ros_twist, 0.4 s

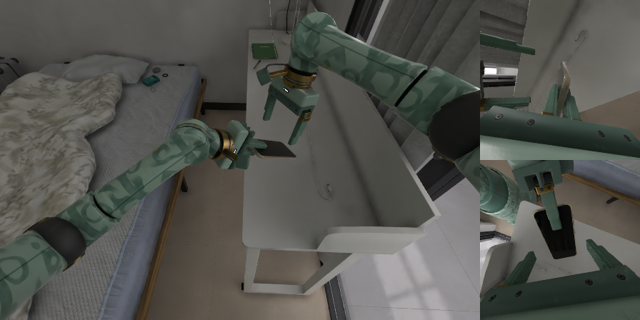R 581 -82 986, -11 18 -98, 84 55 1, 98. L 551 -33 939, 46 -71 -53, -29 44 -85, 10. Camera 148 3 1360, 65 3 -76, 4 -100 0

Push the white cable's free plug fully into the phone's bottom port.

right_twist: {linear: {x: -0.005, y: -0.022, z: -0.001}, angular: {x: 0.00, y: -0.02, z: 0.07}}
right_gripper: {position: 0.098}
left_twist: {linear: {x: 0.000, y: 0.000, z: 0.000}, angular: {x: 0.00, y: 0.00, z: 0.00}}
left_gripper: {position: 0.000}
